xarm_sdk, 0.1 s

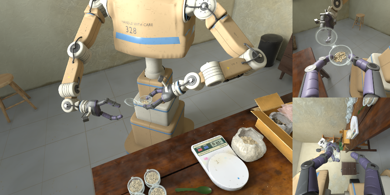R 441 13 892, -20 98 -5, 1 -5 -100, 50, tips 0 -33 146, 0 33 147. L 350 114 900, 19 -84 -51, -97 -22 0, 40, tips 0 27 146, 0 -29 146. Camera 897 425 1458, -66 -38 -65, -42 90 -10
right.set_servo_cartesian([440.6, 12.9, 892.1, -93.1, -0.2, 11.8])
right.set_gripper_position(335)
right.move_thumb(0.0, -33.3, 146.2)
right.move_index(0.0, 33.0, 146.8)
left.set_servo_cartesian([349.6, 114.5, 900.5, -179.7, -59.5, -77.3])
left.set_gripper_position(267)
left.move_thumb(0.0, 27.3, 145.6)
left.move_index(0.0, -28.8, 146.2)

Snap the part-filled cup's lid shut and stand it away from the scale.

right.set_servo_cartesian([431.4, 29.2, 893.8, -93.8, -0.1, 11.9])
right.set_gripper_position(339)
right.move_thumb(0.0, -33.6, 146.3)
right.move_index(0.0, 33.4, 146.8)
left.set_servo_cartesian([349.7, 114.7, 900.4, -179.7, -59.5, -77.3])
left.set_gripper_position(168)
left.move_thumb(0.0, 17.8, 143.0)
left.move_index(0.0, -15.4, 142.8)
